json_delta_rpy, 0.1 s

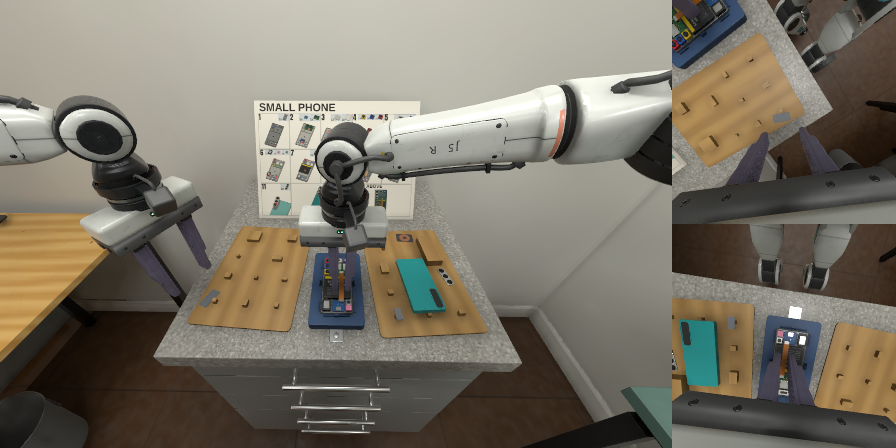R 436 -11 36, 0 0 -100, 2 100 0, 12. L 430 268 67, 0 0 -100, -89 45 0, 56. Base. Head 0 40. Camera 155 0 418, 76 0 -64, 0 -100 0

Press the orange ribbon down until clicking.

{"right": {"position": {"x": -0.1, "y": 3.0, "z": 1.3}, "rotation": {"roll": 0.0, "pitch": 0.0, "yaw": 0.3}}}
